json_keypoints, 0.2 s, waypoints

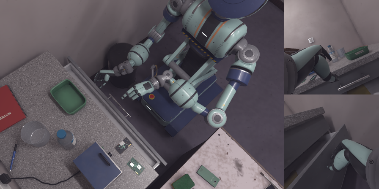R 616 -290 41, 85 23 -48, 26 -97 0, 9, tips 15 29 124, 15 63 125, 6 44 74, -10 40 66. L 607 -36 315, 69 -25 -68, -71 0 -71, 40, tips 15 -9 125, 15 -84 126, 6 -44 74, -10 -40 66. Camera 945 279 1438, -33 -22 -92, -73 67 10
{"right": {"points": [514.0, -317.1, 98.6, 612.0, -275.7, 41.2, 619.6, -303.9, 41.2], "thumb": [14.9, 29.2, 124.5], "index": [15.2, 63.3, 125.0], "middle": [6.5, 43.8, 74.5], "ring": [-9.8, 40.2, 66.2]}, "left": {"points": [525.0, -5.3, 396.6, 586.3, -35.8, 293.7, 628.3, -35.6, 336.0], "thumb": [14.8, -9.2, 124.6], "index": [15.0, -84.0, 125.6], "middle": [6.4, -43.5, 74.3], "ring": [-10.1, -40.3, 65.9]}}

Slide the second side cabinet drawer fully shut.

{"right": {"points": [555.4, -317.6, 98.4, 652.9, -274.9, 40.9, 661.2, -305.6, 40.9], "thumb": [15.2, 29.5, 124.7], "index": [14.3, 68.3, 126.0], "middle": [6.4, 43.6, 74.7], "ring": [-9.8, 40.2, 66.6]}, "left": {"points": [525.3, -5.6, 396.3, 586.5, -36.0, 293.2, 628.8, -35.9, 335.7], "thumb": [14.9, -9.0, 124.6], "index": [15.0, -84.2, 125.6], "middle": [6.3, -43.3, 74.1], "ring": [-10.2, -40.4, 65.1]}}
